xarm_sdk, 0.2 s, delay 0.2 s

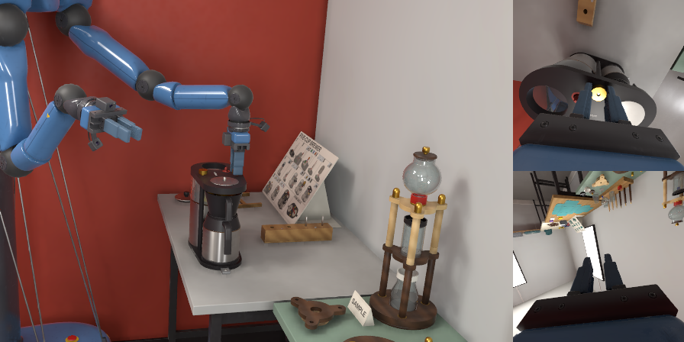R 508 -463 469, 85 -49 -21, 50 87 0, 23. L 685 11 273, 0 0 -100, 41 -91 0, 26. Base. Camera 937 -1744 781, -10 96 -28, 99 13 7
right.set_servo_cartesian([508.3, -463.5, 468.7, -179.8, 78.1, 150.3])
right.set_gripper_position(209)
left.set_servo_cartesian([685.0, 11.0, 272.9, 179.9, -0.3, 23.9])
left.set_gripper_position(232)
base.move(0.0, 0.0, 0.0)

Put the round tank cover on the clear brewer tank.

right.set_servo_cartesian([508.6, -463.4, 468.6, -179.5, 78.0, 150.6])
left.set_servo_cartesian([685.1, 10.9, 272.1, 179.9, -0.3, 23.3])
left.set_gripper_position(368)
base.move(0.1, 0.0, 0.0)
